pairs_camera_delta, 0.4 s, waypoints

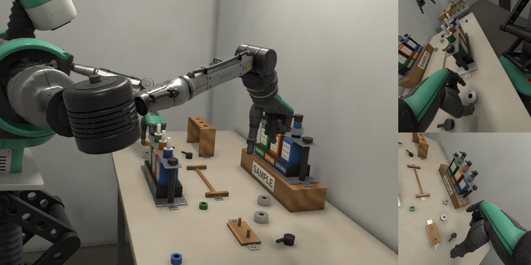R 145 26 888, -6 96 26, 59 -18 79, 71, tips 15 -12 123, 15 105 124, 6 43 75, -10 41 66, -21 39 59. L -191 43 1443, -17 96 21, -52 -27 81, 35, tips 15 -12 125, 15 -80 126, 6 -44 74, -10 -40 66, -21 -39 59. Base. Camera 1293, 6 -96 -27

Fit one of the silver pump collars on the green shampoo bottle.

R: position x=+0 y=+0 z=+0 grip=+1 thumb thumb_x=+0 thumb_y=+0 thumb_z=+0 index index_x=+0 index_y=+0 index_z=+0 middle middle_x=+0 middle_y=+0 middle_z=+0 ring ring_x=+0 ring_y=+0 ring_z=-1 little little_x=+0 little_y=+0 little_z=+0 | L: position x=+0 y=+27 z=+6 grip=-12 thumb thumb_x=+0 thumb_y=-10 thumb_z=+0 index index_x=+0 index_y=+10 index_z=+0 middle middle_x=+0 middle_y=+0 middle_z=+0 ring ring_x=+0 ring_y=+0 ring_z=+0 little little_x=+0 little_y=+0 little_z=+0 | base forward=+0 left=+0 turn_left=+0.0
